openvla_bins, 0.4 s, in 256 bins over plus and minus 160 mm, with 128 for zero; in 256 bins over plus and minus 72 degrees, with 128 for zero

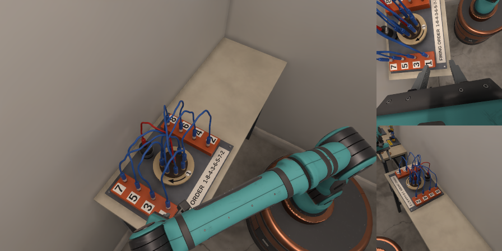R -36 282 770, 18 12 98, 91 37 -21, 49. Camera 1014, 2 -54 -84

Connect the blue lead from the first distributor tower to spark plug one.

129 128 126 128 128 128 113
